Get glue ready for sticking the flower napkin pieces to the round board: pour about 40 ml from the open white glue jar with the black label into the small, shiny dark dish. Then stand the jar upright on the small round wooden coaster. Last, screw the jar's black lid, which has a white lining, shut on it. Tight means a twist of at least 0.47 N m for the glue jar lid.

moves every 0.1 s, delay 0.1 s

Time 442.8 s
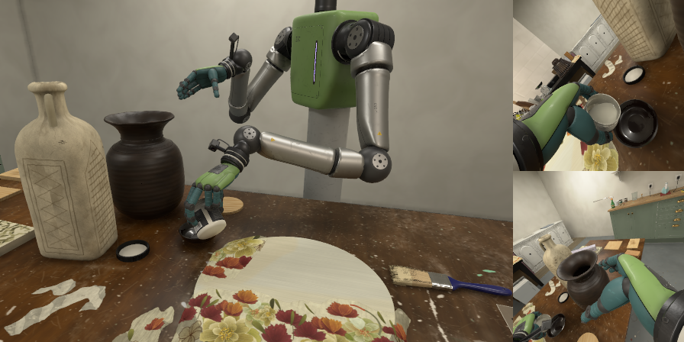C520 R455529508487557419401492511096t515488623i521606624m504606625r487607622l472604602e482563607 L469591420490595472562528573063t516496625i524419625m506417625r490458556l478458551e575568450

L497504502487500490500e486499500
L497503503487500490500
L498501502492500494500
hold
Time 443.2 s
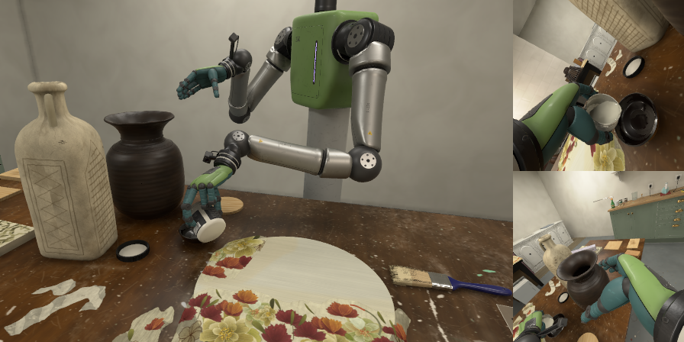C520 R455529508487557419401492511096t515488623i521606624m504606625r487607622l472604602e482563607 L469593420504589454567532567063t516496625i524419625m506417625r490458556l478458551e569568451

hold
hold
hold
L500500500
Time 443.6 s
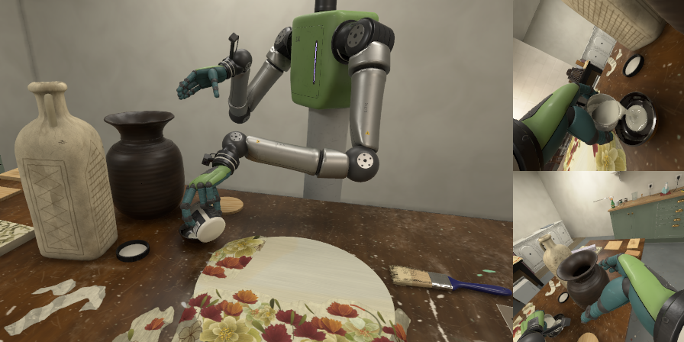C520 R455529508487557419401492511096t515488623i521606624m504606625r487607622l472604602e482563607 L468593420505587452567533567063t516496625i524419625m506417625r490458556l478458551e568568451

hold
hold
hold
hold
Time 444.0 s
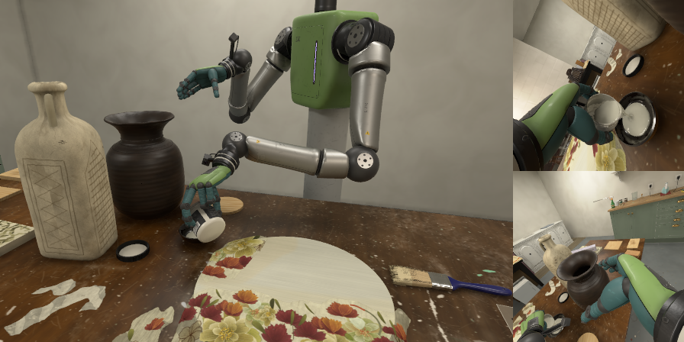C520 R455529508487557419401492511096t515488623i521606624m504606625r487607622l472604602e482563607 L468593420505588452567533567063t516496625i524419625m506417625r490458556l478458551e568568451

hold
hold
hold
hold
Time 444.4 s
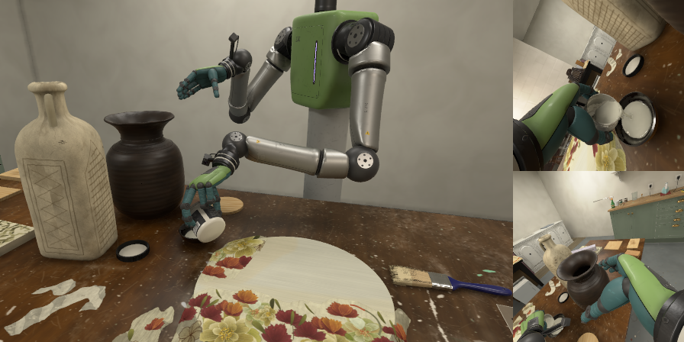C520 R455529508487557419401492511096t515488623i521606624m504606625r487607622l472604602e482563607 L468593420505588452567533567063t516496625i524419625m506417625r490458556l478458551e568568451

hold
hold
hold
hold
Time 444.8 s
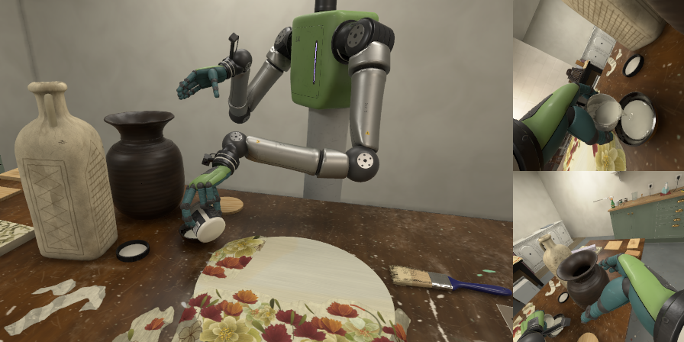C520 R455529508487557419401492511096t515488623i521606624m504606625r487607622l472604602e482563607 L468593420505588452567533567063t516496625i524419625m506417625r490458556l478458551e568568451

hold
hold
hold
hold
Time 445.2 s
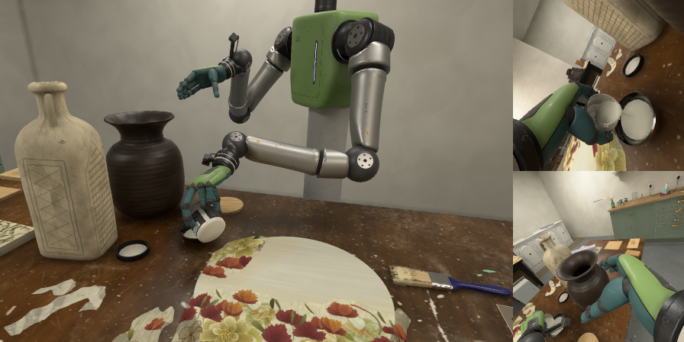C520 R455529508487557419401492511096t515488623i521606624m504606625r487607622l472604602e482563607 L468593420505588452567533567063t516496625i524419625m506417625r490458556l478458551e568568451

hold
hold
hold
hold
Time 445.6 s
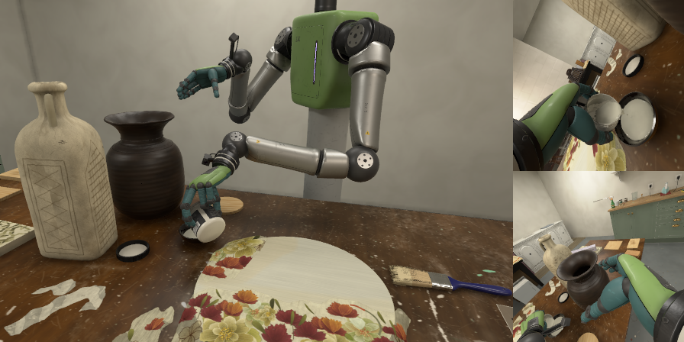C520 R455529508487557419401492511096t515488623i521606624m504606625r487607622l472604602e482563607 L468593420505588452567533567063t516496625i524419625m506417625r490458556l478458551e568568451

hold
hold
hold
L500500500501500500500
